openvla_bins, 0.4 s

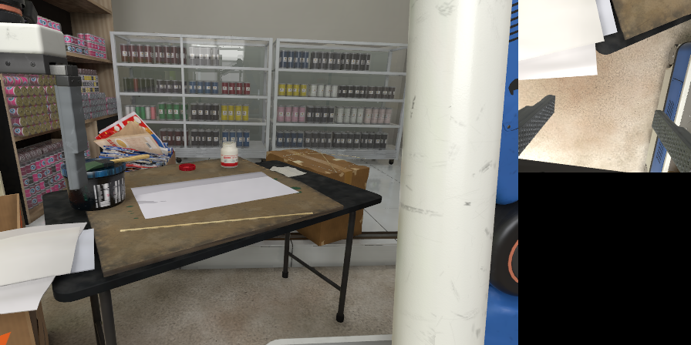R -289 5 364, -3 96 27, 100 1 7, 128. Camera 327, 3 -96 -27

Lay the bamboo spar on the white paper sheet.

160 133 182 127 176 141 96
